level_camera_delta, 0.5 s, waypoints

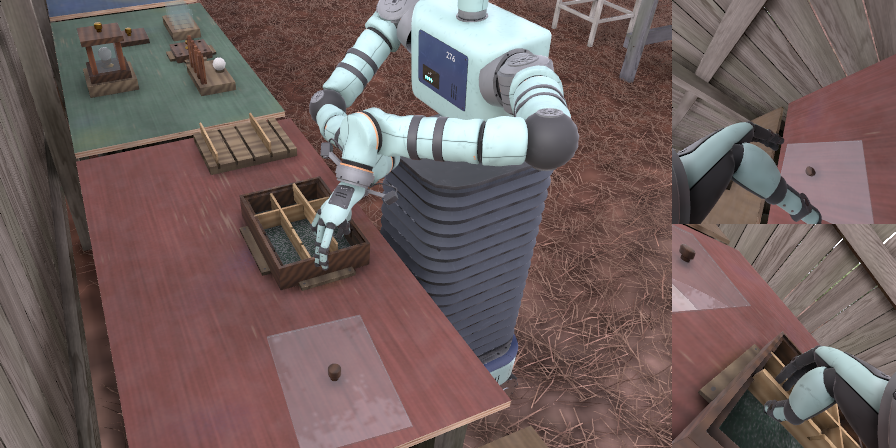R -12 851 1055, -8 100 -2, -92 -8 -39, 24, tips 12 21 105, 18 58 105, 3 58 105. L -6 690 829, 0 100 0, 45 0 89, 81, tips 13 10 103, 18 -89 104, 3 -90 105. Base. Camera 922, 0 61 79, 100 0 0

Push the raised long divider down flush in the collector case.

R469458573500500495499t500500500i500500500m500500500 L500500500500500500500 B500500500
